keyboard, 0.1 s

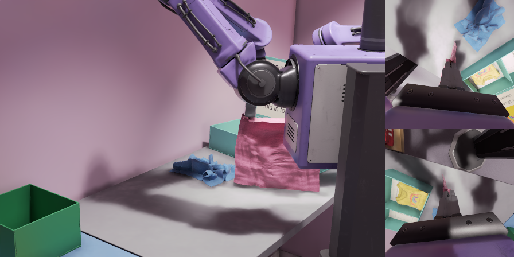R 357 391 1431, -1 100 0, -19 -1 -98, 3. L 167 391 1469, 0 100 0, 15 0 99, 1. Base. Camera 625, 1 29 96, 100 -2 0

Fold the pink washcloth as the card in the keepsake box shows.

R> d5 r7 w4 q1 L> d3 r6 x1
